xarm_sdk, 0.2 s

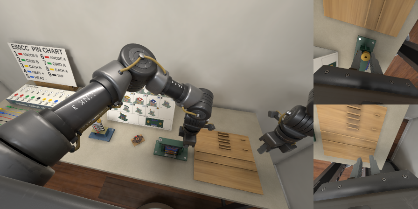R 450 -370 191, 0 0 -100, 41 -91 0, 22. L 454 -60 120, 0 1 -100, -100 -4 0, 25. Base. Camera 126 16 736, 65 13 -74, 20 -98 0
right.set_servo_cartesian([449.7, -369.6, 190.9, 180.0, 0.1, 24.5])
right.set_gripper_position(170)
left.set_servo_cartesian([453.8, -59.9, 120.2, 179.9, 0.7, -87.9])
left.set_gripper_position(192)
base.move(0.0, 0.0, 0.0)

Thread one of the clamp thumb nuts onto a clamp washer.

right.set_servo_cartesian([450.3, -369.7, 191.1, 180.0, 0.2, 24.4])
left.set_servo_cartesian([453.9, -60.1, 119.0, 179.9, 0.7, -121.9])
left.set_gripper_position(73)
base.move(-0.1, 0.0, 0.0)
